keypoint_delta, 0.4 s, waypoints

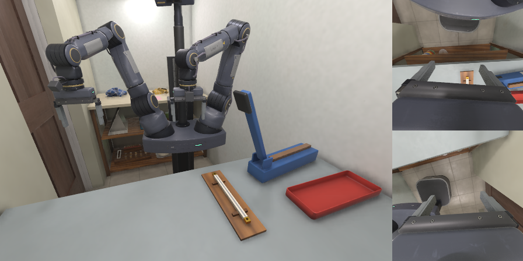R -411 230 597, 0 100 0, -98 0 -18, 110. L -32 246 687, 0 100 0, 98 0 18, 110. Base. Camera 445, 0 41 91, 100 1 0

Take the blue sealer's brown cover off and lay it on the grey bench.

R501500500499500500499500500 L501500500499500500499500500 B501499494
